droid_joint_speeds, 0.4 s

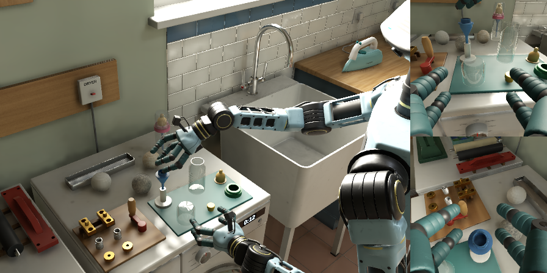R joints 53 9 -52 70 48 -44 85, 658 71 1034, 57 61 -55, 73 -68 0, 44, tips 19 -30 131, 19 30 131, -19 30 131, -19 -30 131. L joints -28 12 -7 116 -110 19 -154, 459 131 932, 86 -46 -20, -47 -88 1, 75, tips 19 46 131, 19 -46 131, -19 -46 131, -19 46 131. Torso joints 787. Base. Camera 67 909 1785, 39 -74 -55, -87 -49 3

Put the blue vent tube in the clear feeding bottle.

[-0.05, -0.04, -0.02, -0.14, 0.02, 0.11, -0.11, 0.60, 0.000, 0.000, 0.000, 0.000, 0.000, 0.000, 0.000, 0.000, 0.000, 0.000, 0.000, 0.000, 0.00, 0.00, 0.00, 0.00, 0.00, 0.00, 0.00, 0.32, 0.000, 0.000, 0.000, 0.000, 0.000, 0.000, 0.000, 0.000, 0.000, 0.000, 0.000, 0.000, 0.000, 0.000, 0.000, 0.000]
